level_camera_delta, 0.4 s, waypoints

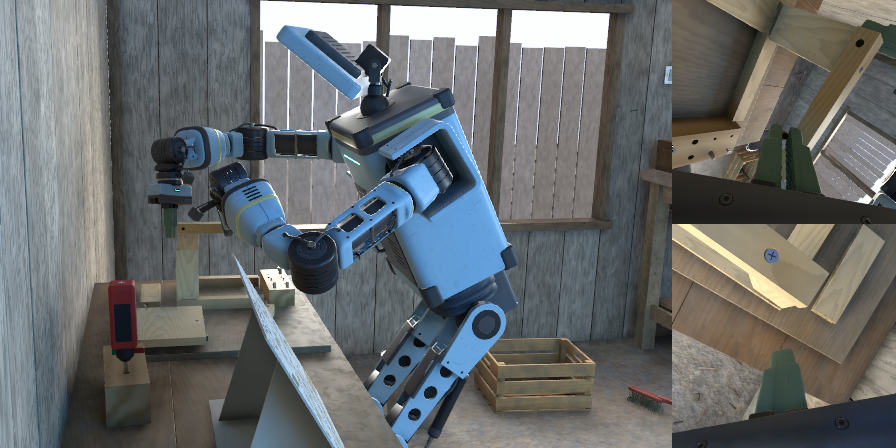R -407 465 2031, 5 97 -25, -56 -19 -81, 0. L -250 428 1928, -12 68 73, -33 -72 61, 6. Base. Camera 1405, 0 21 98, 100 -2 0

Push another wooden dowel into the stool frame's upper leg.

R522460492491446515501 L461501496519465458494 B500500500
